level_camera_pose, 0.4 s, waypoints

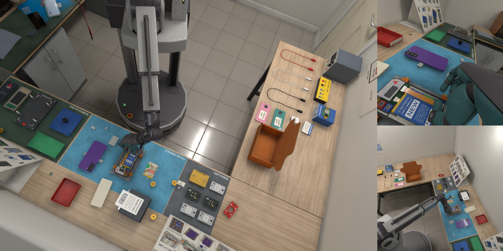R -187 1216 369, -14 93 -33, -91 1 41, 4, tips 18 31 104, 18 64 105, 6 36 87, -8 32 79, -18 32 70. Base. Camera 1272, 10 91 40, 99 -11 0
R453804342486593467409501541004t500500500i500500500m500500500r500500500l500500500 B500500500

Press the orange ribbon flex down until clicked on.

R452802341486594469408500540004l500500501
